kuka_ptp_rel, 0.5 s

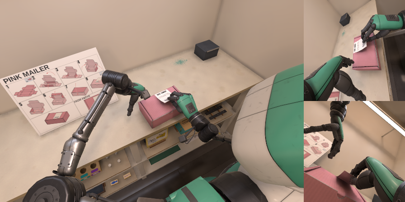R joints 21 18 -52 128 -64 -55 65, 511 8 114, 88 9 -47, 47 4 88, 0, tips 16 39 124, 23 52 126, 7 52 125, -10 41 61, -21 40 55. L joints 109 58 -83 106 96 -72 -9, 536 169 143, -4 16 -99, -55 82 16, 96, tips 15 12 123, 21 -106 124, 4 -106 126, -12 -106 122, -28 -104 102. Torso joints 149. Base. Camera 122 274 678, 58 -25 -77, -45 -89 -5

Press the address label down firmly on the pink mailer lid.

R: PTP_REL {A1 -1.73, A2 0.79, A3 -0.64, A4 -1.24, A5 -3.37, A6 0.72, A7 3.46}
